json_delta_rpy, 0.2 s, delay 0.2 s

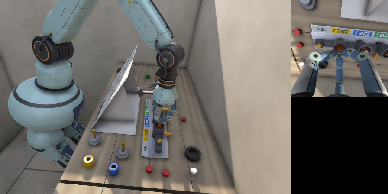R 444 -190 101, 0 0 -100, 42 91 0, 13, tips 0 -15 146, 13 8 145, -12 7 145. Base. Camera 370 -713 521, 1 85 -53, 100 4 8

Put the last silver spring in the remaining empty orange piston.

{"arm": {"position": {"x": 1.4, "y": 0.3, "z": -8.4}, "grip": 0.00}}
